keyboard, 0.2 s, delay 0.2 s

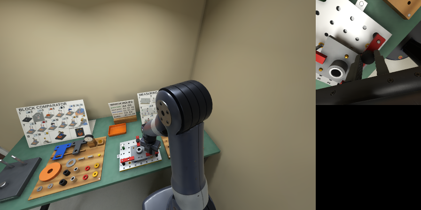R -42 645 344, 0 100 0, 92 0 -39, 27. Base. Camera 706, 0 61 79, 100 0 0

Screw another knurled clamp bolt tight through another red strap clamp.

> e26 x27
